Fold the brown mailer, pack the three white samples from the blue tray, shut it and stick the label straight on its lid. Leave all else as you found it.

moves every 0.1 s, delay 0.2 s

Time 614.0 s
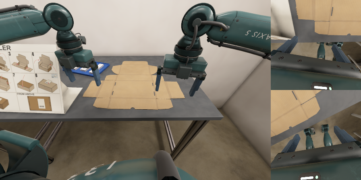C540 R536561318499600500597500476110e601518280 L450562333499600500597501476110e388518292 E514541

hold
R500498500 L500498500
R500492500e500492500 L500492500e500492500
R500484500e500483500 L500484500e500483500
R500477500e500477500 L500477500e500478500
R500473500e499476500 L500473500e501477500
R500475500e499478500 L500475500e501478500
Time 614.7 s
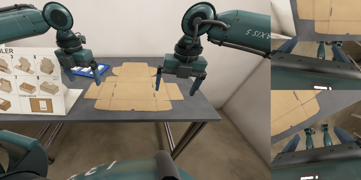C540 R536561318499600500597500476110e601519280 L450562333499600500597500476110e388519292 E514541

R500479500e500480500 L500479500e500480500
R500481500e500480500 L500481500e500480500
R500481500e500480500 L500481500e500480500
R500480500e500480500 L500480500e500480500
R500479500e500480500 L500479500e500480500
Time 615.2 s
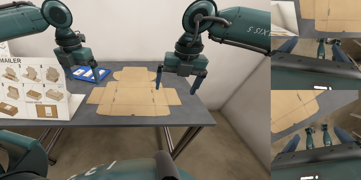C540 R536560318499600500597500476110e600517280 L450560333499600500597501477110e388518292 E514541

R500480500e500480500 L500480500e500480500
R500484500e501482500 L500484500e499481500
R500490500e501485501 L500490500e499484500
hold
hold
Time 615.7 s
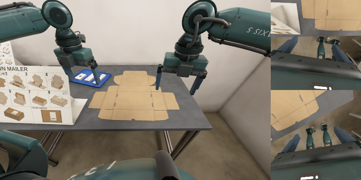C540 R536561318499600500597500476110e601518280 L450562333499600500597501476110e388518293 E514541

R500500500 L500500500
hold
hold
B501498503
B506493512
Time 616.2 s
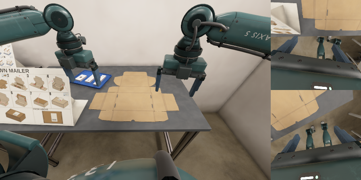C540 R536562318499600500597500476110e601518280 L450563333499600500597501477110e388519293 E514541

B514485525
B521477538
B525472547
B527471550
B527472548
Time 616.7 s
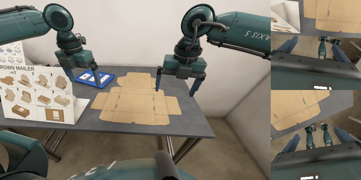C540 R536562318500600500597500476110e600518278 L450563333499600500597500476110e387518294 E514541

B523475542
B517481532
B509490518
hold
hold
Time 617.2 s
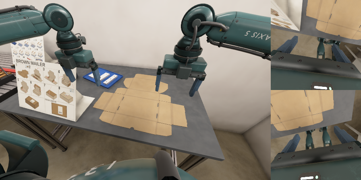C540 R536562318499600500597501476110e600518280 L450562333499600500597501476110e387518292 E514541

hold
hold
hold
hold
hold
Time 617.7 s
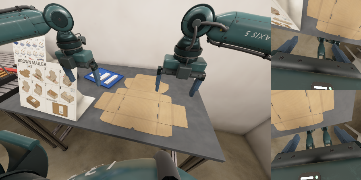C540 R536562318499600500597500476110e601518280 L450563333499600500597501477110e388518292 E514541

E492505
E471517
E447530
E436537
E448530
hold
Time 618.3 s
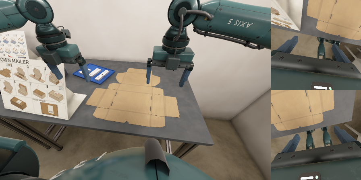C546 R521560323499600500600500492110e591516297 L433560324499600499600501493110e379516274 E504546

hold
hold
hold
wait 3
L500500501
L500501503501502500500
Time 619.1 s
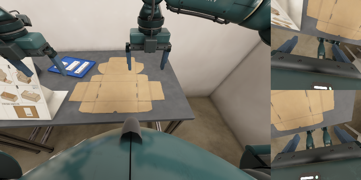C549 R511558326500600500600501502110e583515307 L423559317499600499600501503110e375515262 E498550

L500502506504504500500
L501503510506506500500
L501504515508508500500
L501504519510511501500
L501504523513514502500
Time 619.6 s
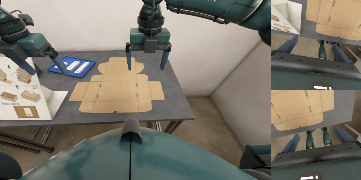C549 R511558326500600500600500502110e583515307 L424560320500600505600500497110e374516262 E498550

L502503527515517502500
L502502530517520504500
L503500533520522506500e498504498
L504497534522525508500e498503497
L506493536523528510500
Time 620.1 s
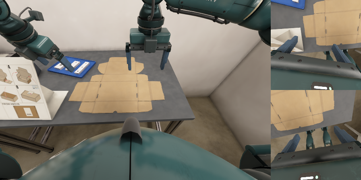C549 R511558326500600500600500502110e583515307 L425562336501594534593512465110e374518262 E498550

L509489536525531513500
L512486535527532516500
L515482532529534520500
L520478528531536523500
L524475522533537527500
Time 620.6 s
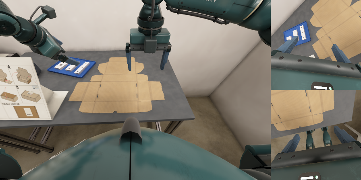C549 R511558326500600500600500503110e583515307 L430556354510571570554555436110e373522262 E498550

L529474515535537530500
L534474507536537533500
L539474498538537535500
L542476488541537537500
L545481477543537538500
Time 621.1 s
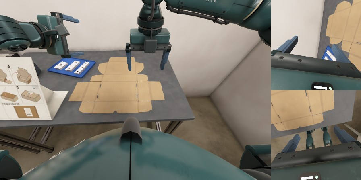C549 R511558326499600500600501502110e583515307 L446543361537532587475594476110e372525260 E498550

L547486467546537538500
L548492457549538539500
L544500450550537537500
L540509443550537535500e499509499
L532518442548537533500
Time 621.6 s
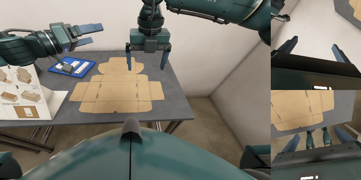C549 R511558326499600500600501502110e583515307 L470537342579507561441536572110e371529259 E498550

L522525445545537531500
L513534449540536530500
L503541456536535529500
L492543465531533529500
L482544474527530529500
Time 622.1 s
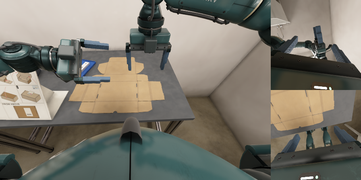C549 R511558326499600500600501502110e583515307 L480550316596525516497454589110e371530259 E498550

L474544482523527529500
L468542490520525529500
L463537497517522529500
L460532503515519528500
L458527507513517527500
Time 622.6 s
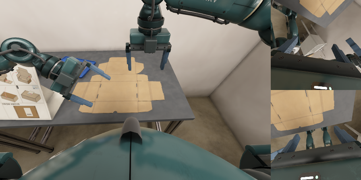C549 R511558326500600500600500502110e583515307 L468572306572569491564439547110e372527261 E498550

L457521509511515527500
L459515511509512525500
L461510512508510522500
L465506511506508520500
L470503510505507517500e502500504
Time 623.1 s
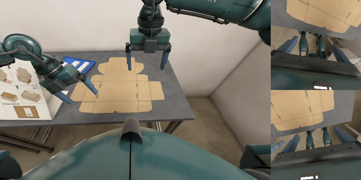C549 R511558326499600500600501502110e583515307 L446584310531595493595471514110e373524264 E498550

L474501509504505515500
L479500507503504512500
L484499506503503509500
L490499504502501506500
L495500502501500503500
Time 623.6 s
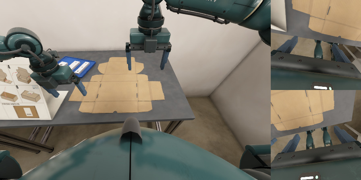C549 R511558326500600500600501502110e583515307 L432585314503600499600497501110e374523265 E498550

hold
hold
hold
R492517514 L505503498500492500460
R484533527 L509507497500484500460
R481542534 L511509497500481500460
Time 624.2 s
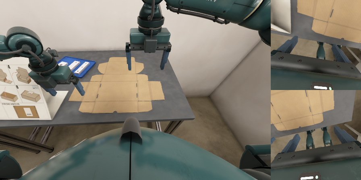C549 R511558326500600500600500502110e583515307 L430585315500600500600500501110e374523265 E498550

R481541534 L512509496500481499460
R481541534501501500500 L512508495500481499460
R481541534 L512509495499480500460
R480541535 L512509496499480500460
R480541535 L512509496500480500460
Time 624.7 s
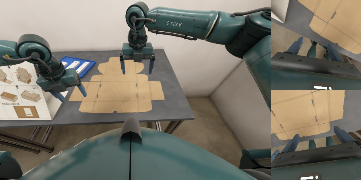C549 R501577342500600499600500502110e571525312 L436589313500600500595500533074e376523269 E498550

R480541534501500500500 L511508496500481500460e505497508
R482538531 L511508496500481499460e506497508
R488525521 L512508496500480499462
L512509495500480500500
L512508495500481500500
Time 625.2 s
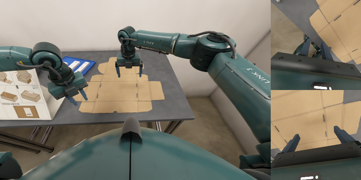C549 R491600360500600499600500501110e549539314 L443594311500600500575500566025e379523274 E498550

L512508496500481500500
L511509496500481500500
L511509496500480500500
L512509496500480500500
L512508496500480500500e507499510
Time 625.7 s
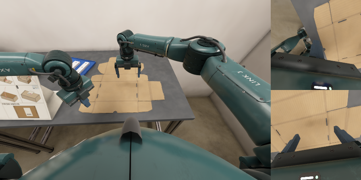C549 R490601361500600500600500501110e549539314 L448598309500600500550500586000e382523279 E498550

L512508496500481499500e509500510
L511508496500481499500e508501509
L512509496500480500500
L511508496500481500500
L507505498500489500500
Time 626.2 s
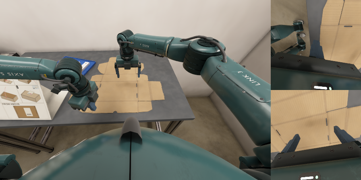C549 R490601361500600500600500501110e549539314 L455603306500600500513500599000e387524285 E498550

L502502499500496500500
L500500500
hold
R500504500 L500502500
R498520500 L502516500
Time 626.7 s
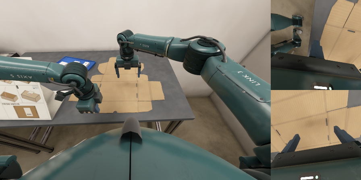C549 R490601361500600500600500501110e549539314 L457604305500600500499500600000e389525287 E498550

R495536500 L503530500
R495537500 L502534501
R497528500 L501529502
R499519500 L500521501
R499514500 L500514501
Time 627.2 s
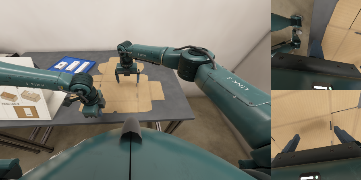C549 R489613361500600500600500501110e546545313 L458616305500600500499500600000e391530290 E498550

R500512500 L500507501e502501502
R500511500 Le501499501
R501507500
hold
hold
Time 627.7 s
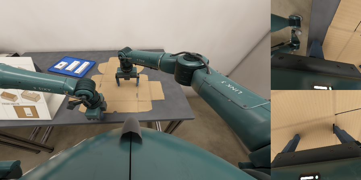C549 R488619361499600500600501501109e544549312 L458621306500600500500500600000e392533292 E498550

hold
R501507500500500499500 L500502505
R501509500 L500503510
R501511500 L500502512
R501512500 L500501513
R501513500
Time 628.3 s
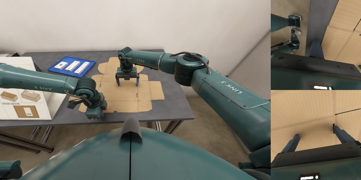C549 R488619361499600500600501501109e544549313 L458621308500600500500500600000e392533292 E498550

L499500507
L500491507502500499500
L500481509505500500500
L500477513512500500500
L500478516517500500500e494486493
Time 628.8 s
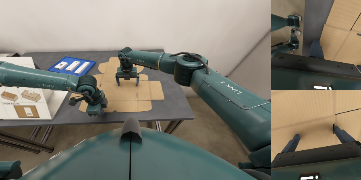C549 R488619362499600500600501501110e544549313 L458619310500600500500500600000e392531292 E498550

L501480519521500499500e494488493
L501482521522500499500
L501485524520500499500
L501488529517500500500
L501496535
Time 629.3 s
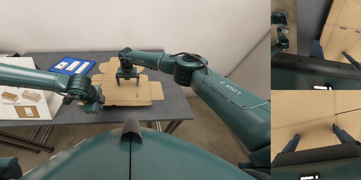C549 R489620362499600501600501500110e544550313 L458610317500596529500471596000e389528289 E498550

L501505539503500500500
L500511537495500499500
L499510531490500499500
L499507522485500500500
L499505514483500500500e514496511
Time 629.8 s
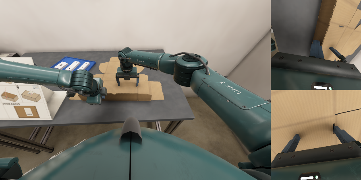C549 R488620362499600501600501500110e543550313 L458609332500594535500465594000e392528292 E498550

L499502508488499500500
hold
L499500503500500500500
hold
hold
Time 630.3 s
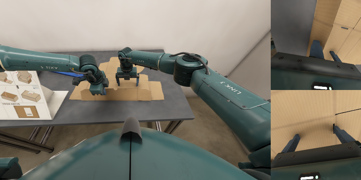C549 R488620362499600501600501500110e543549313 L458610336500599517499483599000e396527295 E498550

L496497502501500500540
L494493501501500500540
L493490501500499500540
L494490501500499500540
L495494502501500501540
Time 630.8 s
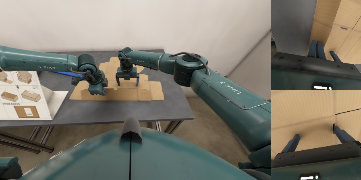C549 R488620362499600501600501500110e543550313 L457609335501599517500483599009e395526294 E498550

L497498502501500501533
hold
L499503501499500500500
L498510498495501500500
R501511498 L497517495490501500500
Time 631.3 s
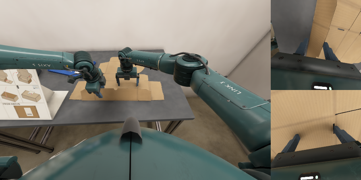C549 R488620362499600501600501500110e543550312 L455606335500598518499482598055e394525292 E498550

R501501498 L496521494488501500500
R501491497 L496520494489501499500
R500489498 L497512495493501499500
hold
R500498500
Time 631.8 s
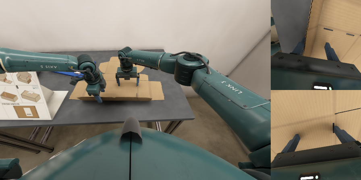C549 R489618361500600500600500501110e545548312 L454614332501600501501499600060e395530294 E498550

hold
R500498500 L500500501500500501460
R500488500 L500501500500500501460
R501479500 L500501500500500500460
R501483501 L500501500500500500460
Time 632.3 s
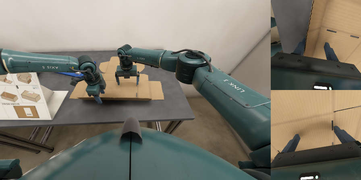C549 R489616361500600500600500501110e545547313 L454615332500600500502500600052e395530294 E498550

R500494500 L500500500500500500461
hold
hold
hold
hold
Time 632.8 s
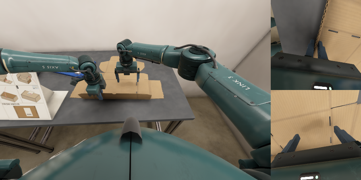C549 R489610361500600500600500501110e546544313 L454614332500600501502499600004e395530294 E498550

hold
R502500500 L502502499
R513500498 L514502496
R526500495 L528502493
R532501489 L534502486499500500500e520498514
R529501483 L532502480499499500500e518498512
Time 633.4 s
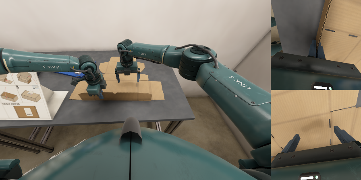C549 R491610361500600500600500501110e549544314 L456614332500600501501499600003e397530295 E498550

R525500478499499500500 L528502475499498500500e516499510
R523500477 L526502472e515500509
R523500476499499500500 L525503471499499500500e514500508
R521502477500498500500e529495495 L523503473499498500500e514500508
R514513484 L515503482
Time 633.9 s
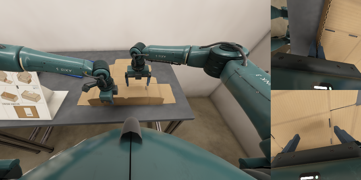C549 R506610351500600500600500502110e572542313 L472614320500600501498499600003e407529301 E498550

R505523494 L506503492
R501525499
R500519501
R500515500
R500513500
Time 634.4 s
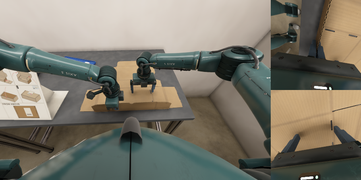C549 R511619345500600500600500504110e576545312 L477614315500600501496499600003e409528303 E498550

R500514500
hold
hold
L500503499498501500534
hold
hold
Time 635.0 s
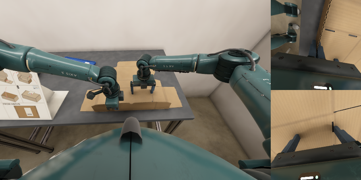C549 R511620346499600501600501504109e576546312 L477614315500600502496498600003e409529303 E498550

hold
hold
hold
hold
hold
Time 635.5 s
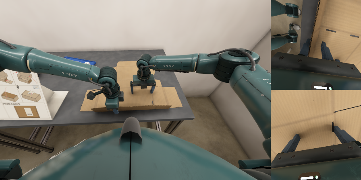C549 R511620346499600501600501504109e576546312 L477615314500600500497500600037e409529303 E498550

L501496506
L504489513
L505485520502500500500
L503487523506500500500
L501493526509500500500
L500499529511500500500
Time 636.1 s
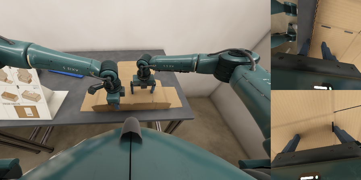C549 R511620346499600501600501504109e576546312 L478610321500600504497496600037e410527304 E498550

L500507527510499500500
L500515523
R501514499499499499500 L499519517501500500500
L500521514499500500500
L500522513499500500500
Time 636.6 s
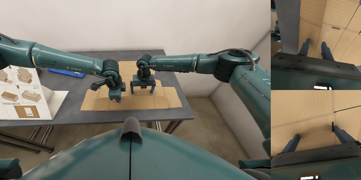C549 R511620347499600501600501503109e576546313 L479612331500599515496485599038e412527305 E498550

hold
hold
hold
L500516508
hold
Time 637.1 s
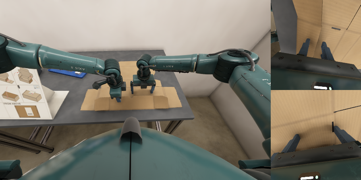C549 R511620347499600501600501503109e576546313 L479614333500599511496489599038e413530306 E498550

hold
hold
L500505503504500500500
L500491495506500500500e497488497
L501481485506500500500
